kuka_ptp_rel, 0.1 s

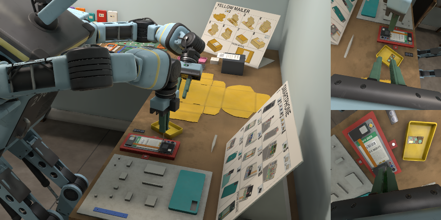R joints 140 6 -113 85 -69 72 87, 512 14 79, 0 0 -100, 24 97 0, 8. L joints 112 55 -78 97 -57 68 -59, 529 181 126, -5 -72 -70, -100 6 0, 20. Torso joints 346. Base. Camera 728 -940 676, -19 86 -48, 97 24 4

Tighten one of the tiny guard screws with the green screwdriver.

R: PTP_REL {A1 -0.59, A2 0.24, A3 0.65, A4 -0.04, A5 -0.62, A6 0.42, A7 -12.67}
R: GRIP(0.0)
L: PTP_REL {A1 -0.02, A2 -0.06, A3 -0.03, A4 -0.04, A5 -0.03, A6 -0.02, A7 0.01}
